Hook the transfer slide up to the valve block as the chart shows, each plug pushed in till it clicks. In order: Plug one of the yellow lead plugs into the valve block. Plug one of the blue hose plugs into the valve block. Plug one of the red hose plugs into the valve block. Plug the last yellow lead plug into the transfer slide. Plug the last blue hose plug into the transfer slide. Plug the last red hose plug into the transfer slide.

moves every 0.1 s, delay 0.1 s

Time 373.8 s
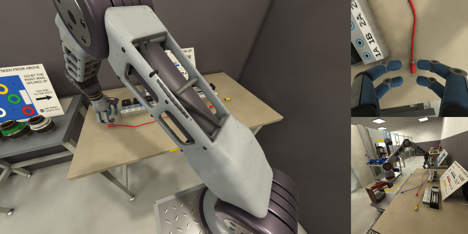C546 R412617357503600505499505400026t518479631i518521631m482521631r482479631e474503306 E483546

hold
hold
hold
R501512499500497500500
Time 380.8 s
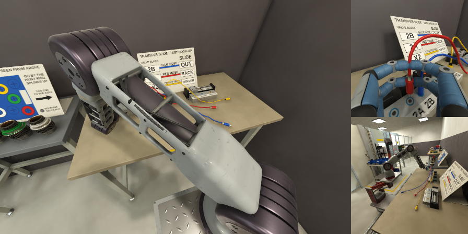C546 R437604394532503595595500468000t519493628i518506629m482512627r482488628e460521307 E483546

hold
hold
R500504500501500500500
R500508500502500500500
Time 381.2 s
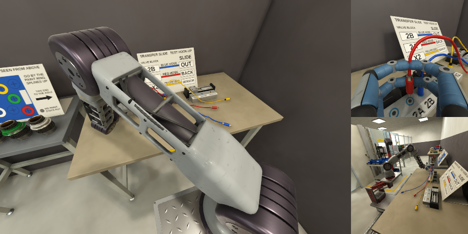C546 R437604394532503595595500468000t519493628i518506629m482512627r482488628e460521307 E483546

R500509501503500499500
R500508501503500499500
R500508501
R500506500501500500500
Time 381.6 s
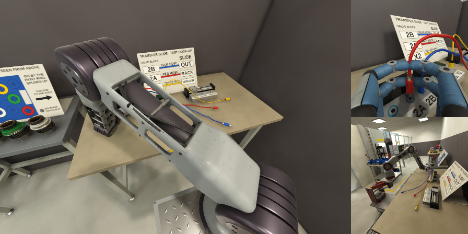C546 R437608394532499595595500468000t519494628i518506629m482512627r482488628e458526308 E483546

R500505500
R500505500
R500504500
R500503500
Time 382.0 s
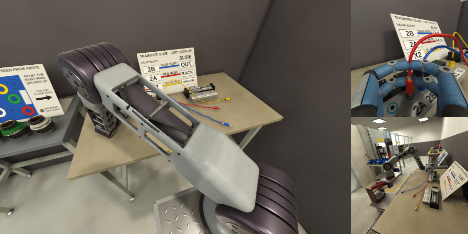C546 R437610394532499595595501468000t519494628i518506629m482512628r482488628e457528309 E483546

Rm500470478
R500502500
hold
hold
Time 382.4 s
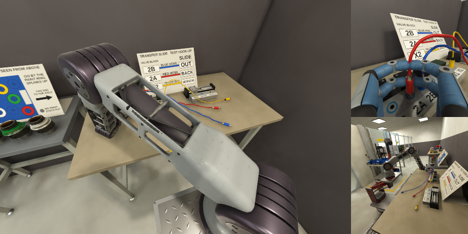C546 R437610394532499595595501468000t519494628i518506629m482512628r482488628e457528309 E483546

hold
hold
hold
hold
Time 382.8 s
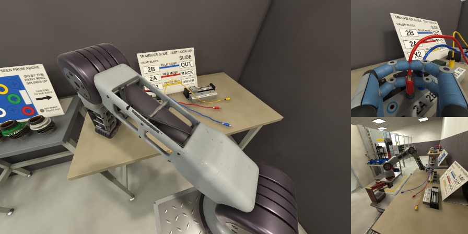C546 R437610394532499595595501468000t519494628i518506629m482512628r482488628e457528309 E483546

R500503500
R500504500499500500500
R500506500
R500508500
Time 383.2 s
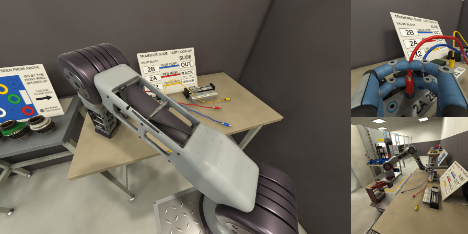C546 R437611394532500595595500468000t519494627i518505629m482512628r482488628e457529309 E483546

R500508500
R500509500
R500511499
R500513499
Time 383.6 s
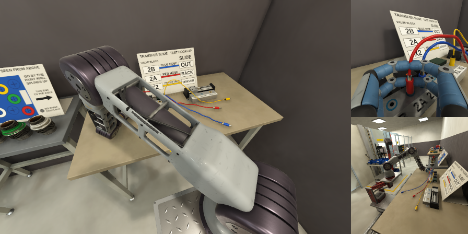C546 R437612394532499595595501468000t519494627i518505629m482512628r482488628e457530309 E483546

hold
R500509500
hold
hold
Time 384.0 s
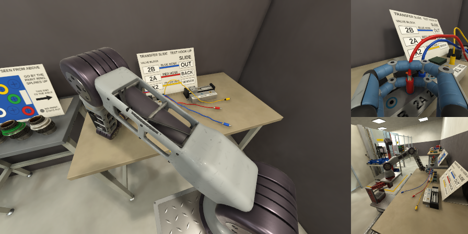C546 R437613394532500595595501468000t519494627i518505629m482512628r482488629e456531309 E483546

R500506500
R500502500
R500500500
R500498500
R500497500
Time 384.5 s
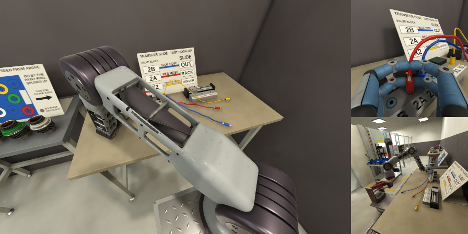C546 R437613394532500595595500468000t519494627i518505629m482512628r482488629e457530309 E483546

hold
hold
R500499500t500516488i500474477m500472480r500528479
R500501500t500504496i500489490m500485492r500515491
Rt500490502i500508500m500502501r500498500
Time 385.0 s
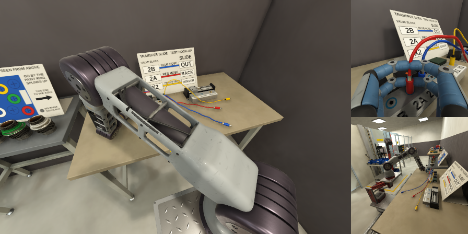C546 R437613394532499595595500468000t519494627i518505629m482512628r482488629e457530309 E483546

R500501500t499486504i500516502m500509503r500491502
Rt499485504i500515500m500510502r500490501
Rt499491502i500513501m500510502r500490502
Rt500497500i500505500m500504500r500491501
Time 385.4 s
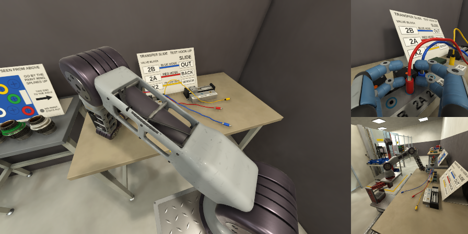C546 R437613394532500595595501468020t518481630i518517630m482518630r482484629e456530309 E483546

R499501498t500501500i500500501m500500501r500493502
R495500488i500498500m500498500r500494502
R492496476
R489486466499500503500r500501500
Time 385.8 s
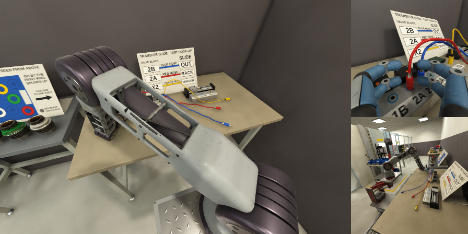C546 R436613390532500595595500468027t518479631i518522631m482522631r482475631e456530308 E483546

R492477463499500506500r500504500
R509472468498502507500r500504499
R529473477496506508500r500503499
R543477484496510509500
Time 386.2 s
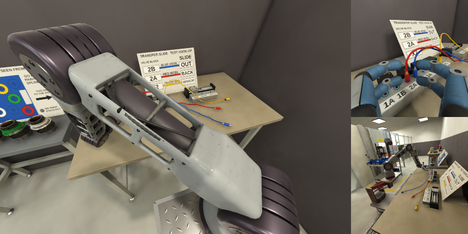C546 R437603376533505594594508467026t518479631i518521631m482521631r482478631e456519297 E483546

R548483489496512510500
R550487492496514511500
R550488493497515512500
R546490494498515512500
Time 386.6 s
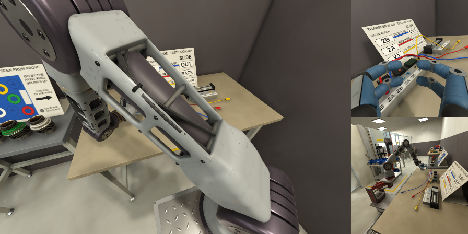C546 R454596372545515588586518453026t518479631i518521631m482521631r482479630e467503295 E483546

R543491495499516512500
R540493496500516512500
R538494495500516512500
R535494495501515512500
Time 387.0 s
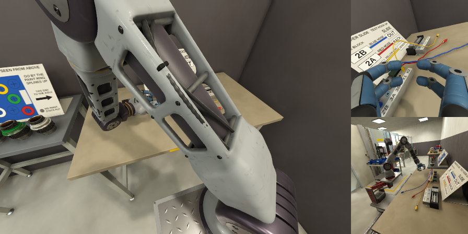C546 R474593369560525576569532435026t518479631i518521631m482521631r482479630e477494295 E483546

R534494496501515512500
R532496497502516511500
R531496498502516511500
R529497499502516511500
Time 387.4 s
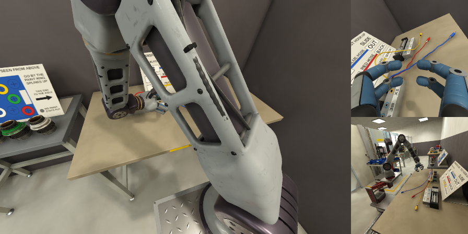C546 R491591366571537560543545422026t518479631i518521631m482521631r482479630e486488296 E483546

R528497499503516511500
R527498499503515510500
R526498499503515510500
R525499501504516510500
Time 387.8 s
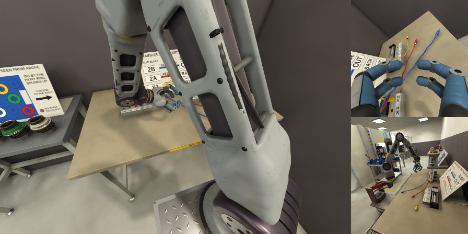C546 R503590365577546545516553417026t518479631i518521631m482521631r482479630e495484298 E483546

R524499502504516510500
R524499502504516510500
R523499502504516509500
R522500502505516508500
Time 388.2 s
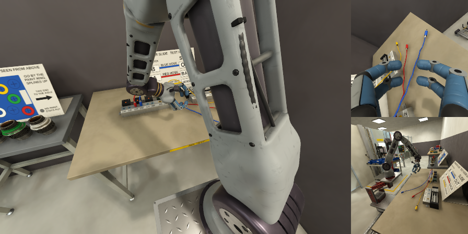C546 R513590365578556529488559420026t518479631i518521631m482521631r482479630e502481300 E483546

R522501502505516508500
R522501503505517509500
R521501504505517509500
R520501505505516508500
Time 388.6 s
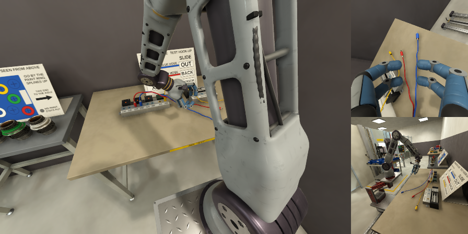C546 R522590366576563516465561429026t518479631i518521631m482521631r482479630e509480302 E483546

R520502505505516507500
R520502506506516507500
R520502507506517507500
R519502507506517507500
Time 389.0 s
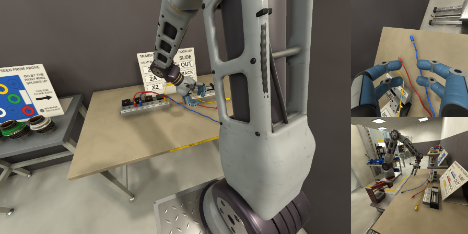C546 R531591368570572502439561448026t518479631i518521631m482521631r482479630e516479305 E483546

R519503507506516507500
R519503508506516507500
R519503509506517507500
R518503510506517506500
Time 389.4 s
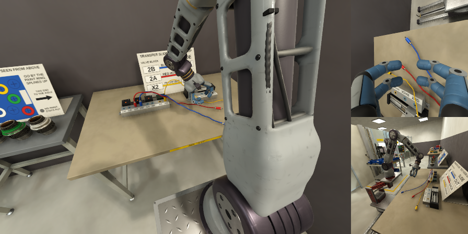C546 R539593371561579492423557471026t518479631i518521631m482521631r482479630e522480308 E483546

R518504510507517506500
R518504511507516506500
R519504512506516506500
R518505513506517506500
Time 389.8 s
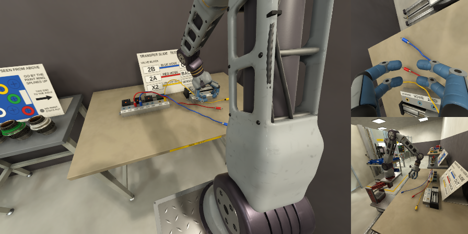C546 R546594375552584486415552494026t518479631i518521631m482521631r482479630e528481311 E483546

R518505514507517506500
R519505515507517506500
R519506515507517505500
R519507516507516505500
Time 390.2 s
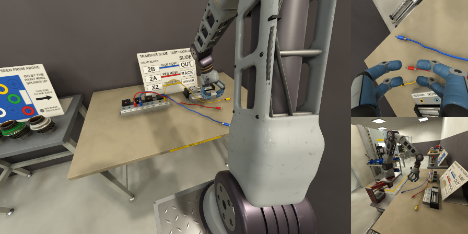C546 R555597382539591483413542525026t518479631i518521631m482521631r482479630e534483316 E483546

R519506517507516505500
R520507518507517505500
R520507519507517505500
R521507520507517506500
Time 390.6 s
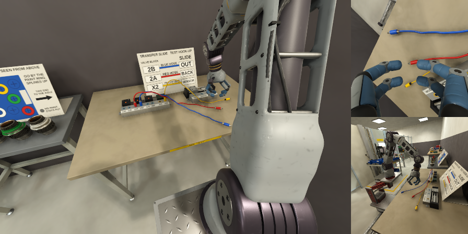C546 R563600389528595484420532550026t518479631i518521631m482521631r482479630e541486320 E483546

R522507521507517505500
R523508521507516505500
R523509522508516505500
R525509523508517505500
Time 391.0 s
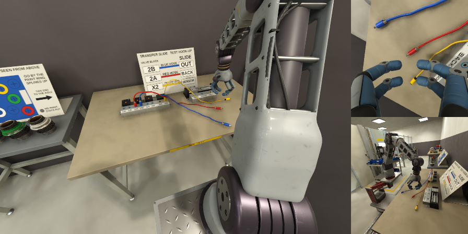C546 R572604398516598488433520572026t518479631i518521631m482521631r482479630e549491326 E483546

R526510524508517505500
R528512525508517504500
R529514526507516504500
R527519524506515505500
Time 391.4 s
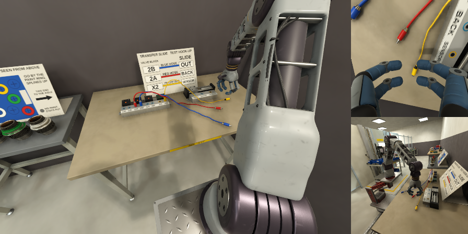C546 R583608409508600496453507588026t518479631i518521631m482521631r482479630e557497331 E483546

R523523520505514505500
R514524513503510504500
R506522506501506502500
R501513502500503501500
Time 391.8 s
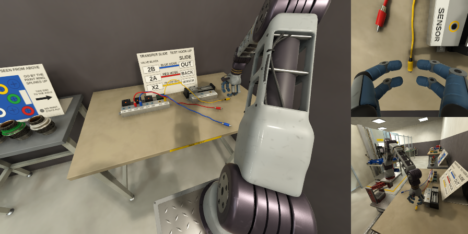C546 R591618417501600500469500595026t518479631i518521631m482521631r482479630e565507337 E483546

hold
hold
hold
R495512499500501500500
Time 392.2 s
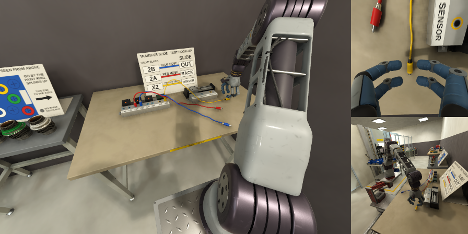C546 R591620417500600500471500596026t518479631i518521631m482521631r482479630e566509339 E483546

R491523499500502500500
R492526500500502500500
R496522500500502500500
R499518500
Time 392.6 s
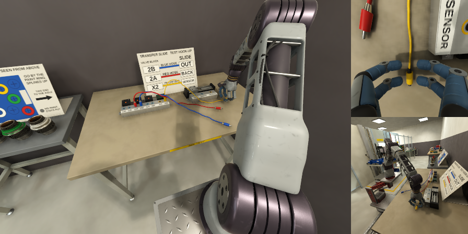C546 R589629417500600500474500596026t518479631i518521631m482521631r482479630e565512341 E483546

R500514500
R500507500
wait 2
Rt500502501i500497501m500497501r500503501
Rt500504501i500496501m500495501r500504501
Rm500495500r500504500
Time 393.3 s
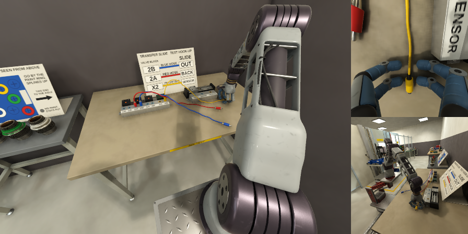C546 R588633417500600500474500597025t518479630i518521630m482520630r482479630e566515343 E483546

Rt500503500i500495500m500495500r500505500
Rt500503500i500495500m500495500r500505500
Rm500495500
Rt500503501i500496501m500500501r500500501
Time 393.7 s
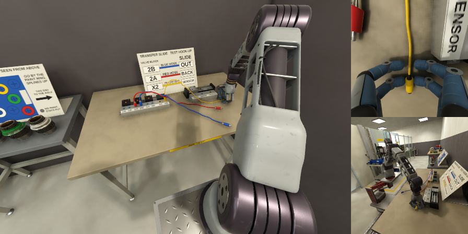C546 R588633417500600500474500597017t518483630i518516630m482515630r482484630e566515343 E483546

Rt500503501i500496501
Rt500503500i500496500m500501500
Rt500503500i500495500
Rt500503500i500496500
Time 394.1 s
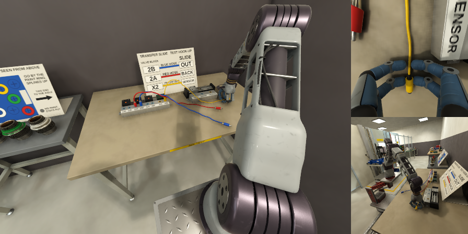C546 R588633417500600500474500597008t518487630i518511630m482514630r482485630e566515343 E483546

Rt500503501i500496501
Rt500503501i500496501
Rt500503501i500496501
Rt500504500i500495500
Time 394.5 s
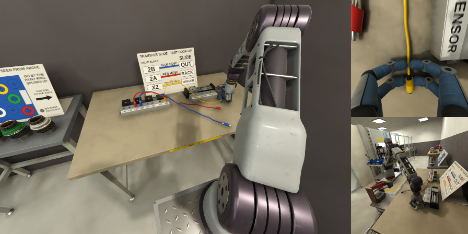C546 R588633417500600500474500597002t518490630i518508630m482515630r482485630e566515343 E483546

Rt500503498i500493496m500493497r500507497
Rt500512491i500480485m500480487r500521487
Rt500519484i500471474m500470477r500530476
Rt500521483i500469472m500469474r500531474
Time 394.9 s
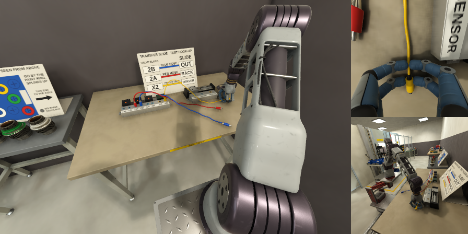C546 R588633417500600500474500597000t518491630i518507630m482514630r482486630e566515343 E483546

Rt500519485i500471474m500470476r500530476
Rt501517487i500473476m500470477r500530478
Rm500470478
hold
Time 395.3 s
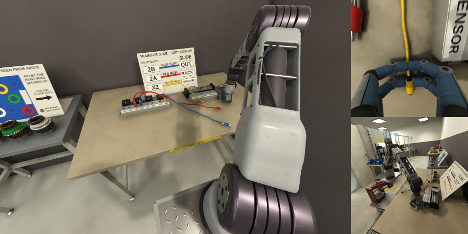C546 R588633417500600500474500597000t518495627i518503627m482512628r482487628e566515343 E483546

R500495500500500501500
R500483500501501502500
R500475500502504505500t499518487
R500475501503508510500m500470477
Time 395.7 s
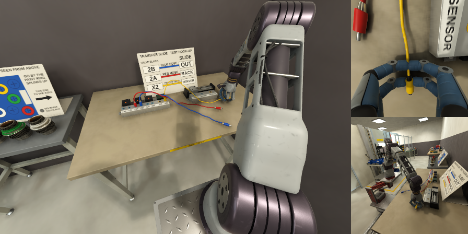C546 R588629417498600501476498597000t519494627i518503627m482512628r482487628e566513342 E483546

R499479502504510515500
R499481502505510516500t500518486i500472475r500531477
R498484501504510516500
R497485501504510516500
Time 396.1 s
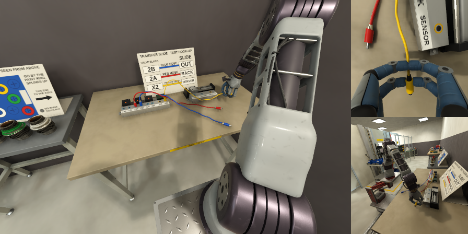C546 R587621418481598508489490599000t519494628i518504628m482512628r482487628e570509337 E483546

R496486501505509517500
R495487501505508517500
R495489501504508517500
R494490502504509517500
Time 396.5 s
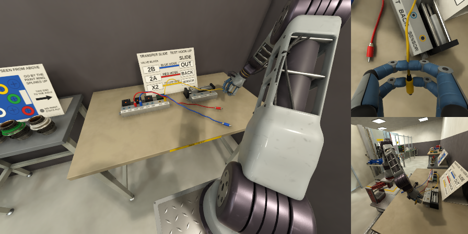C546 R585613419457588519508482598000t519494628i518504628m482512628r482487628e576508334 E483546

R493492502505509517500
R493492501505508517500
R493493501505508517500
R492494501505508517500
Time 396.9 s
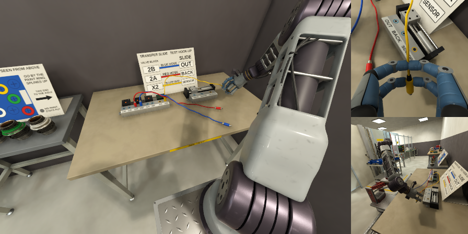C546 R581609420440574532525480595000t519494628i518504628m482512628r482487628e580508332 E483546

R492495501505508517500
R492495501504509517500
R492496502504509516500
R492496502505509516500
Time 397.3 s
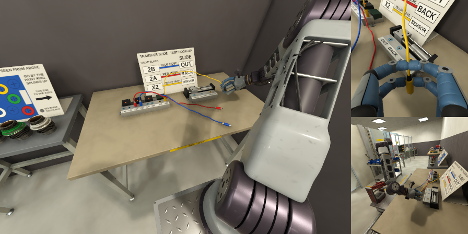C546 R577606421429555545542482589000t519494628i518504628m482512628r482487628e584509331 E483546

R492497502505510516500
R492497502505511516500
R491497504505511515500
R490498505505511515500
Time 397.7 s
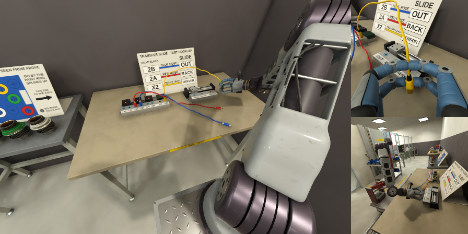C546 R574604422427534559559488580000t519494628i518504628m482512628r482487628e586511331 E483546

R489499506505511514500
R489501508505512513500
R487501512506513513500
R486503516507513512500
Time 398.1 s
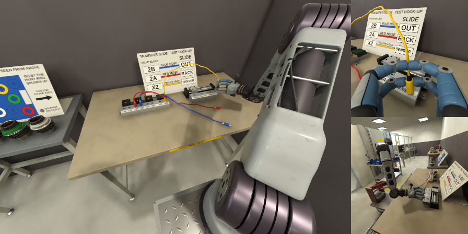C546 R570603426434515573574496567000t519494628i518504628m482512628r482487628e585514334 E483546

R486505518506511509500
R487506518
R489504514
hold
